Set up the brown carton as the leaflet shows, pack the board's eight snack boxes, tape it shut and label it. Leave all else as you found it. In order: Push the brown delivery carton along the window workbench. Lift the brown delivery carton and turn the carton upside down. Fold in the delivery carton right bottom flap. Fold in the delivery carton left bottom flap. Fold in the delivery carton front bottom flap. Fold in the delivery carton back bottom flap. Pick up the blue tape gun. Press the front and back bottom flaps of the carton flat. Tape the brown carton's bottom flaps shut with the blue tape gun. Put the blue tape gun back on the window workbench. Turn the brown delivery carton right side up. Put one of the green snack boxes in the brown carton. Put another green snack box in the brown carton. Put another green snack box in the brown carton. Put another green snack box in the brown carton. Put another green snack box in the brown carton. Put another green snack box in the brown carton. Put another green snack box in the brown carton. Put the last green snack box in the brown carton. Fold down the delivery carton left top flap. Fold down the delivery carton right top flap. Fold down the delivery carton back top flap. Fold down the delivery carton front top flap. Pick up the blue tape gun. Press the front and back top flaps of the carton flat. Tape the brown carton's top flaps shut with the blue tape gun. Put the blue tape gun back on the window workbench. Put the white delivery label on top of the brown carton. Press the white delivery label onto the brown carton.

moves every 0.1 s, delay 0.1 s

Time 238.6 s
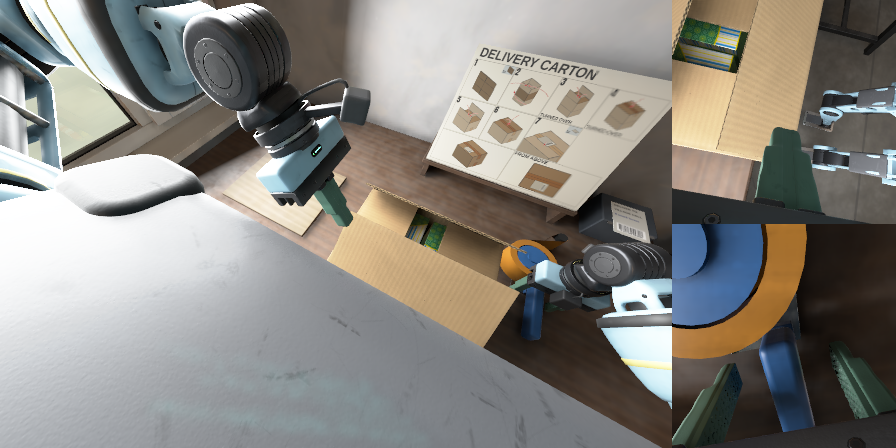C558 R618642284500600500586500448070e616590207 L505571295546585473449500414000e405522329 E531557

hold
R500500500500500500460
R500500500500500500460
R500500500500500500460
R500500500500500500460
R500500500500500500466
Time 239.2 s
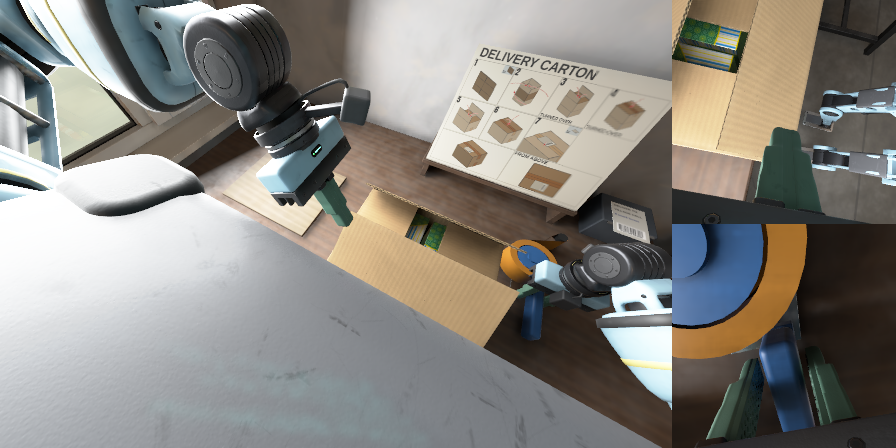C558 R618642284500600500586500448027e616590207 L505571295546585473449500414000e405522329 E531557

hold
hold
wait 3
R500481500 L487504510494500505500
R502461500500498499500 L475507519487500510500
R508452501504492495500 L469508522484500511500
